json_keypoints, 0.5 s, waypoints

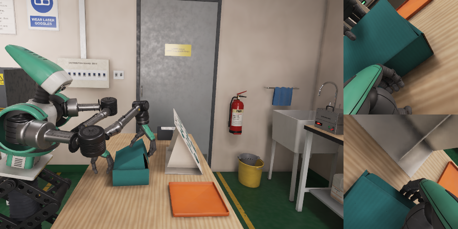R 538 -39 125, -47 -1 -88, 88 1 -47, 83, tips 15 -2 124, 21 96 125, 4 96 125, -13 95 122, -27 94 107. L 354 -61 26, 0 0 -100, -100 0 0, 39, tips 15 -20 124, 21 -74 125, 4 -73 125, -13 -75 122, -28 -77 110. Base. Camera 498 -1240 546, 16 97 -20, 99 -15 3
{"right": {"points": [594.8, -37.3, 230.9, 492.8, -39.0, 149.3, 583.8, -38.3, 100.8], "thumb": [14.6, -2.0, 124.4], "index": [21.3, 96.4, 124.9], "middle": [4.0, 95.7, 124.7], "ring": [-12.9, 95.3, 121.7], "little": [-27.2, 94.5, 107.2]}, "left": {"points": [354.5, -60.4, 145.9, 324.8, -60.6, 25.9, 383.9, -60.5, 25.9], "thumb": [14.9, -19.6, 124.2], "index": [20.7, -74.3, 125.4], "middle": [4.2, -73.3, 125.2], "ring": [-12.9, -75.0, 121.9], "little": [-27.9, -76.6, 109.6]}, "base": [0.0, 0.0, 0.000]}

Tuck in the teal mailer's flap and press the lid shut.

{"right": {"points": [556.4, -37.5, 233.2, 469.2, -39.1, 136.8, 563.1, -38.3, 103.4], "thumb": [14.7, -2.0, 124.4], "index": [21.6, 93.1, 126.0], "middle": [4.0, 92.1, 125.6], "ring": [-12.9, 95.4, 121.7], "little": [-28.2, 96.8, 106.9]}, "left": {"points": [355.1, -60.3, 146.0, 324.4, -60.5, 26.1, 385.1, -60.4, 25.9], "thumb": [15.0, -19.4, 124.3], "index": [20.6, -73.9, 125.9], "middle": [3.2, -76.3, 125.1], "ring": [-12.9, -75.2, 121.9]}, "base": [0.1, 0.0, 0.000]}
